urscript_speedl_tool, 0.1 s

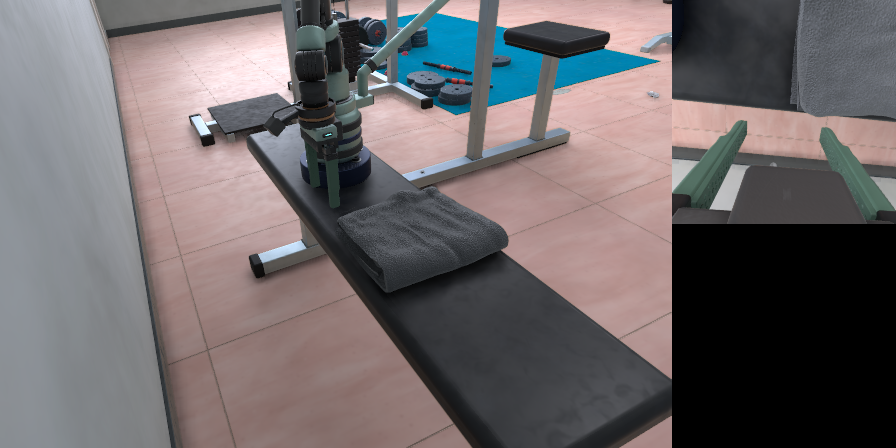R -56 431 760, 0 100 0, 43 0 -90, 80. Camera 989, -4 56 83, 100 8 0

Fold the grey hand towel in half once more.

speedl(in_tool([0.023, 0.032, -0.187, 0.00, 0.00, 0.00]), a=5)
rq_move(0)
